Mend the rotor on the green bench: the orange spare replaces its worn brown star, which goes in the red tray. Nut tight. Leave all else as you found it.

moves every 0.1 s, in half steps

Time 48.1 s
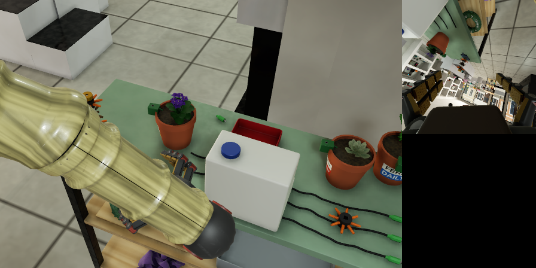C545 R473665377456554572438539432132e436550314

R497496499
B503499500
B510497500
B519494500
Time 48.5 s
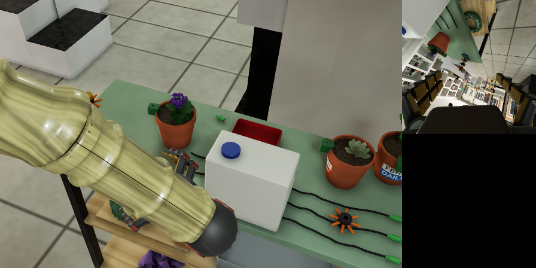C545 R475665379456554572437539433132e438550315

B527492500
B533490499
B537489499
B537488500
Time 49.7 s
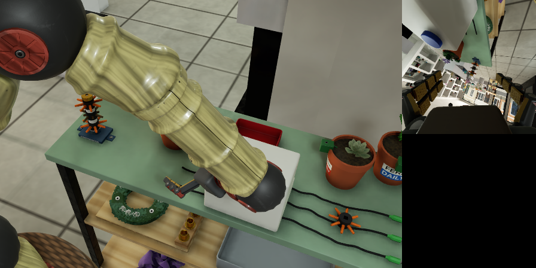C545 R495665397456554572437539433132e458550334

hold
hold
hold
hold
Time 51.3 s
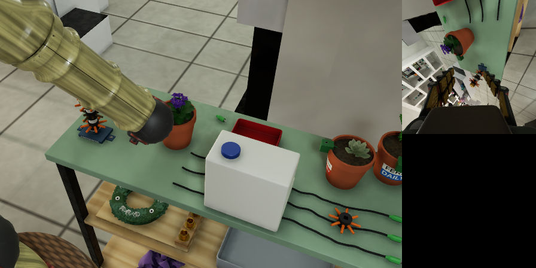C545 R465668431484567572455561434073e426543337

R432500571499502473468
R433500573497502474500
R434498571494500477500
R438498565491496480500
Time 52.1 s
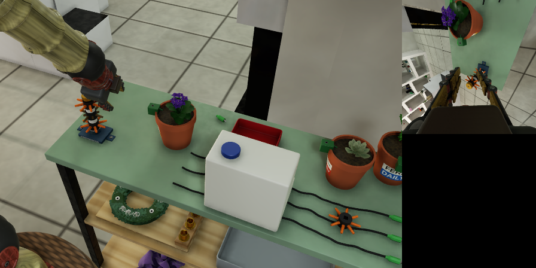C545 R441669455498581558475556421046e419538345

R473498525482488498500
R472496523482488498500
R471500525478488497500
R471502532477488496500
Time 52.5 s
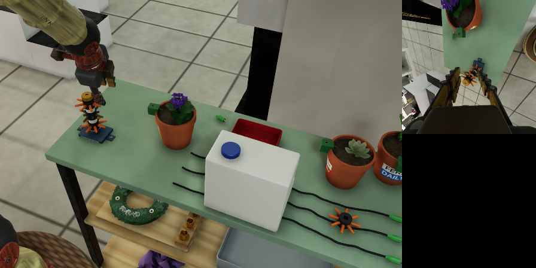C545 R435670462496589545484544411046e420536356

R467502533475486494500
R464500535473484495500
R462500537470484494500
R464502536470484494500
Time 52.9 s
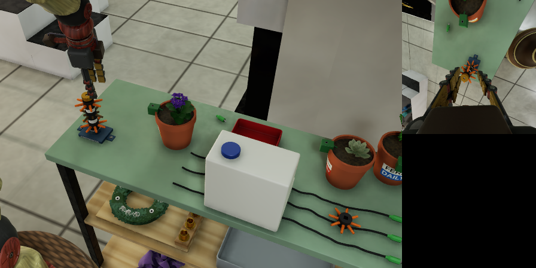C545 R427671470497597523497523403046e419540369

R462502537473484495500
R462502537473482495500
R465502534475482496500
R469500531482486496500
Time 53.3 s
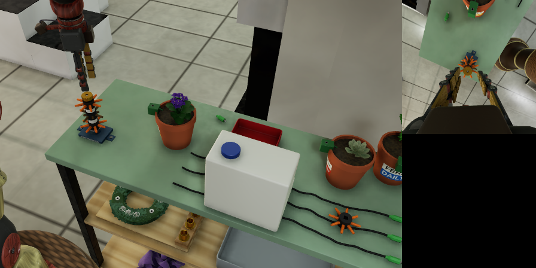C545 R418672478499600503510503401046e416548385

R477500523489488498500
R483498512
R493498505501496502500
R498496501
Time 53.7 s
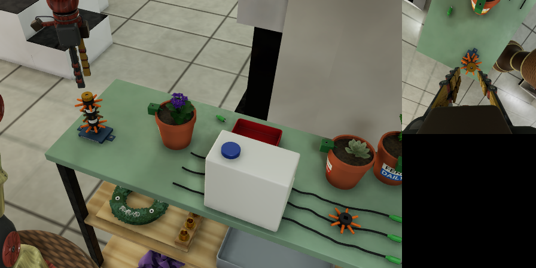C545 R415672482500600499515499401046e414551390

hold
hold
hold
R499496498
hold
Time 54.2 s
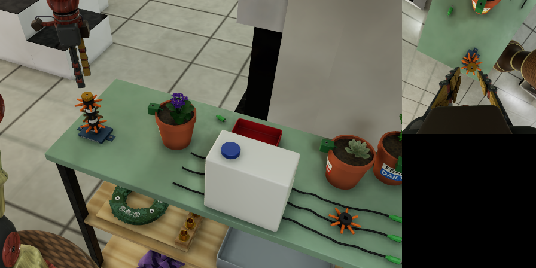C545 R415672482500600500515500401046e414551391

R500492494
hold
hold
hold
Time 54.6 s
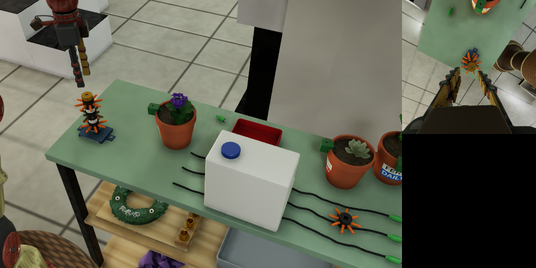C545 R415672481500600500515500401046e414551390

R502500495500508500500
R502502493500518500500
R504506492500526500500
R505508490500530500500
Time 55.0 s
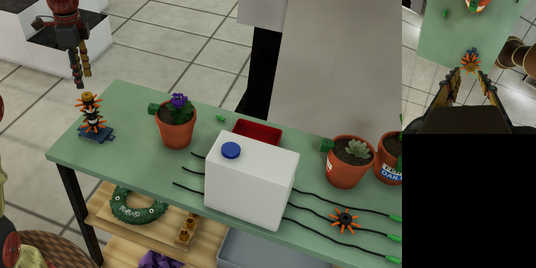C545 R415673481500600500503500400046e414551390

R505508490500532500500
R503508490501530497500
R504506492501526497500
R502504495500520500500
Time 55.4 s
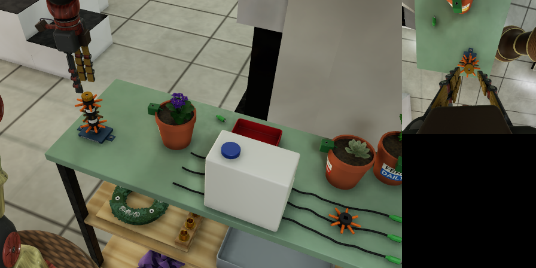C545 R416675480501600500481500402046e414551390

R503504497501518502500
R501504496500518500500
R501504496500518500500
R501504496500518500500
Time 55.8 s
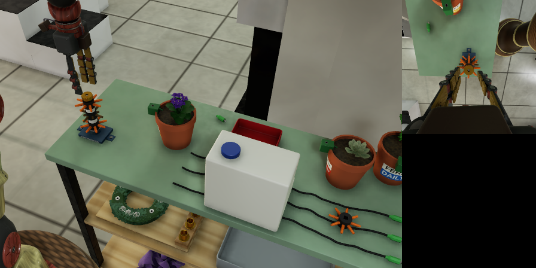C545 R416677480500600500467500406046e414552391

R502504495500518500500
R501504496500518500500
R501504496500518500500
R501504497502516499500
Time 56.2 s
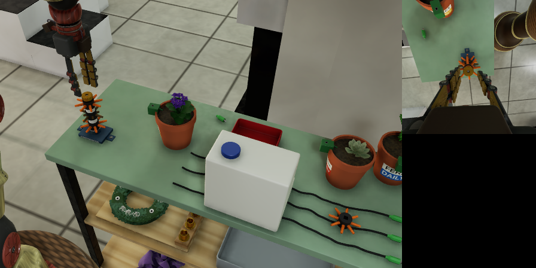C545 R416679479500600499454500411046e414552392

R501504497502516499500
R501504496500518500500
R501504496500518500500
R501504497500518500500
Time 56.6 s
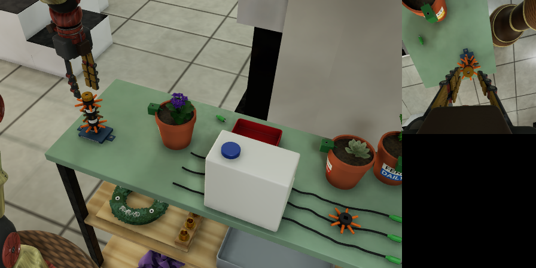C545 R416681479500600500443500418046e414553392

R501504497500518500500
R501504497500518500500
R501502497502516499500
R501502497502514499500
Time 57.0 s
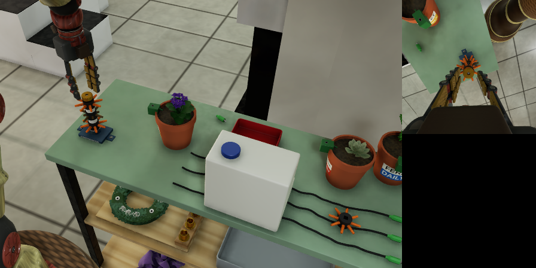C545 R416682479500600500433500426046e414553393

R499502496500512500500
R499502496500510500500
R501500497500508500500
R501500497500508500500
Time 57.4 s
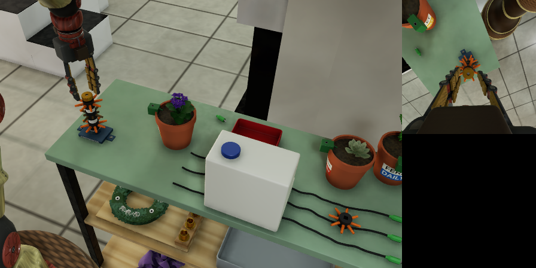C545 R416683479500600500427500432046e414554393

R501500497500508500500
R501500497500510500500
R501500496500510500500
R501500496500508500500
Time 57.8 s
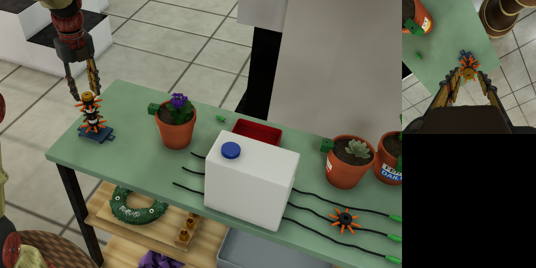C545 R416684479500600500422500437046e414554394

R501500497502508499500
R501500497502508499500
R501500496500510500500
R501500496500508500500
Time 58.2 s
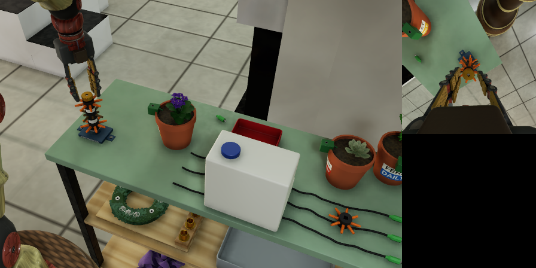C545 R416685479500600500418500443046e414554394

R501500497500506500500
R501500497500504500500
R501498497500504500500
hold
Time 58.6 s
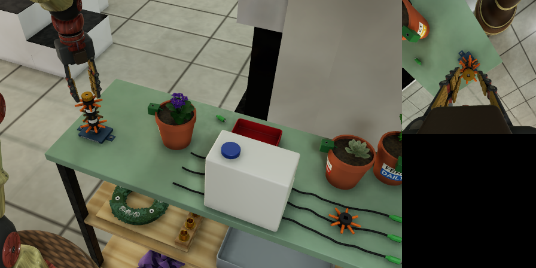C545 R416686479501600500416500446046e414555395

hold
R501498497501500502460
R501500497501500502460
R501500497500500500460
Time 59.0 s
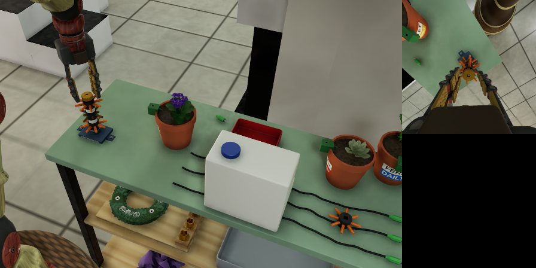C545 R416686479500600500416500446046e414555395

hold
R501496497500500500460
R501496496500496500462
R501496496500478500500
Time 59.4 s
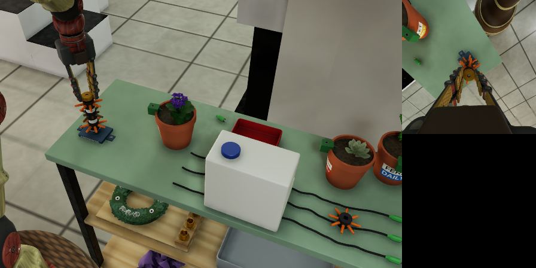C545 R417686479500600500416500445030e414555395

R501496496503454501500
R499496498503426501500
R498494501500404500500
R497494499500392500500
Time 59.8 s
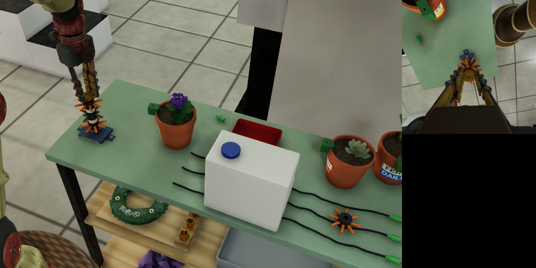C545 R417686479501600500454500411028e414555395

R497494499501390502500
R497494499499392503500
R497494497499392503500
R497494497499392503500
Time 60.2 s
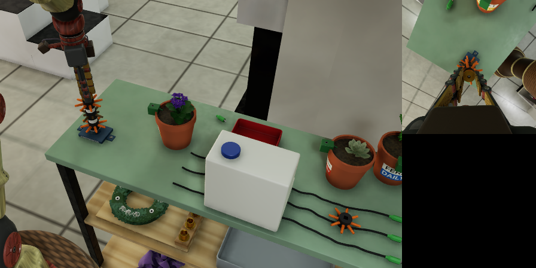C545 R417686480501600500534500406028e414555394

R499494496499392503500
R498494494499392503500
R498494494499392503500
R498494494499392503500
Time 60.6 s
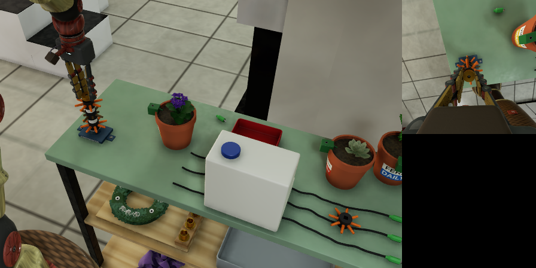C545 R417686480501600501591500460028e414555394

R500494494499392503500
R500494494499392503500
R501494496498392501500
R502494495498392501500
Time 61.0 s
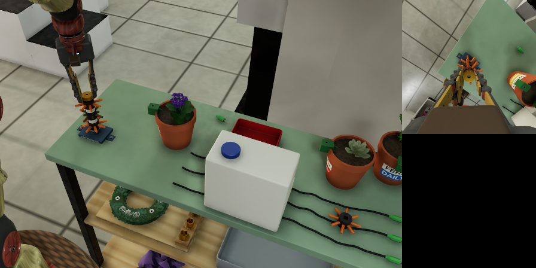C545 R417686480501600501592499539028e414555394

R502494495498392501500
R502494495498392501500
R503494497498392501500
R503494497498392501500
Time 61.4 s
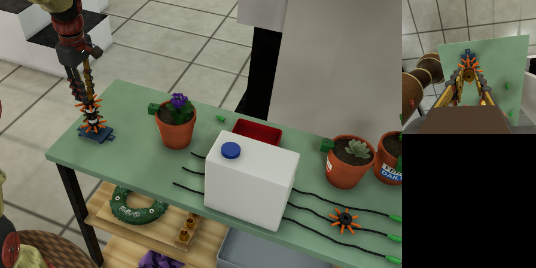C545 R416686480500600501535499594028e414555394

R504494499498392501500
R504494499498392501500
R504494499498392501500
R504494499500392500500
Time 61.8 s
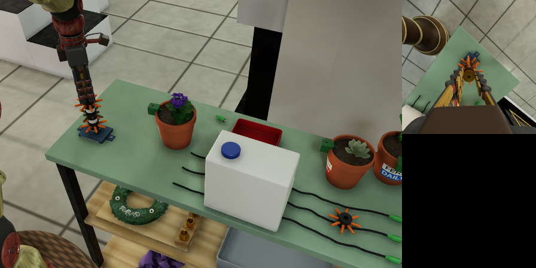C545 R416686479499600500456500590028e415555394

R502494499500392500500
R503494501500392500500
R503494501502400499500
R501496502502438499500
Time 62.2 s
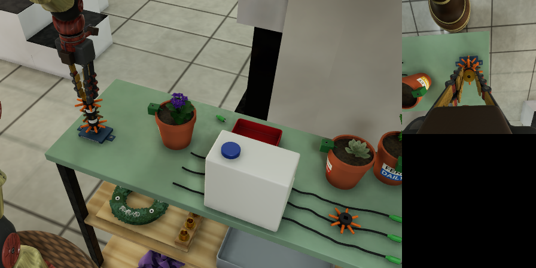C545 R417686479500600499405500533028e414555394

R501496502502478499500
hold
hold
R501496497500500500500
hold
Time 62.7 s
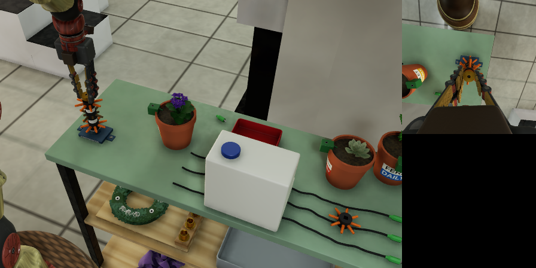C545 R417686479500600499403500523028e414556394

hold
hold
R501496496
hold
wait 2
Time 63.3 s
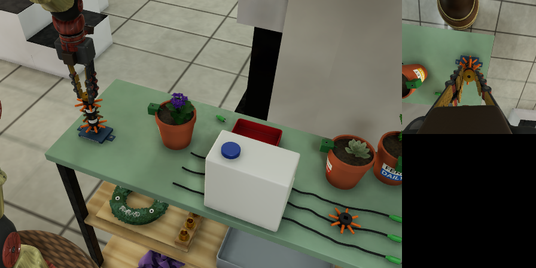C545 R417686479500600499403500523028e414555394

R500496500502500499510
R501496502
hold
R501496502502504499500
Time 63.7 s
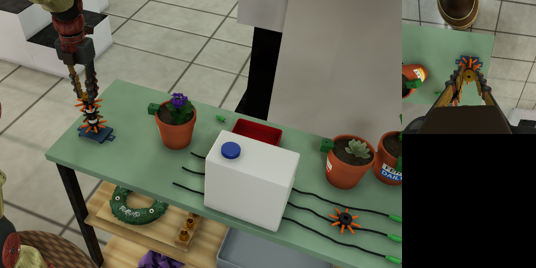C545 R417686479500600500403500524028e414555394

R501496502502524499500
R501496502500546500500
R501496497500574500500
R501496496500596500500
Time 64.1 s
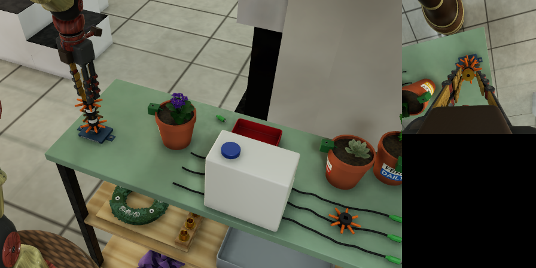C545 R417686480500600500422500562038e414556394

R501496496502604499500
R501496497501606497500
R501496497499606498500
R501496497500606500500
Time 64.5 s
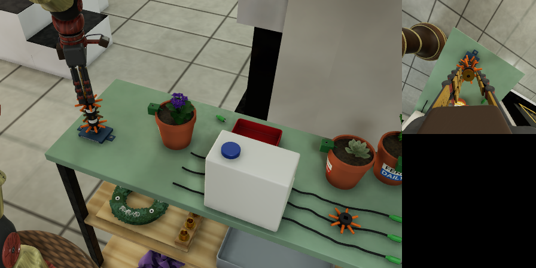C545 R417686480500600500491500600038e414556394

R503496497500606500500
R503494497500606500500
R501496496500608500500
R501496496500608500500
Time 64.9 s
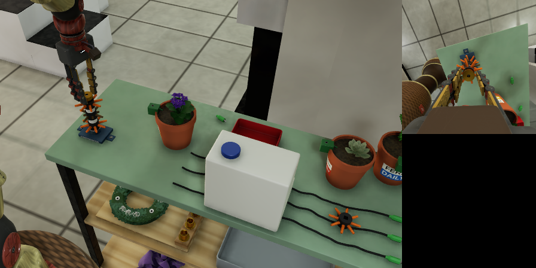C545 R417686480500600500566500575038e415556394

R501496497499606498500
R501496497499606498500
R501498496500606500500
R501496496500606500500
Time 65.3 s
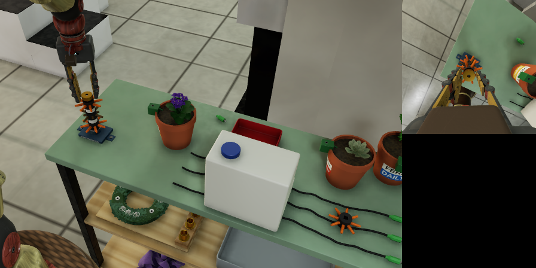C545 R417686479500600500600500505038e415556394

R501496497500606500500
R501496497499606498500
R501496496499606498500
R499496496502606499500
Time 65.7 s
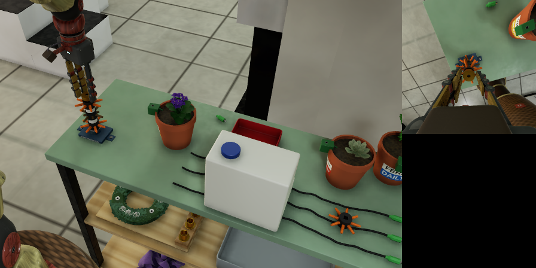C545 R417686479500600500572500431038e415556394

R499496496502606499500
R501496496500606500500
R501496497500608500500
R501496497500608500500
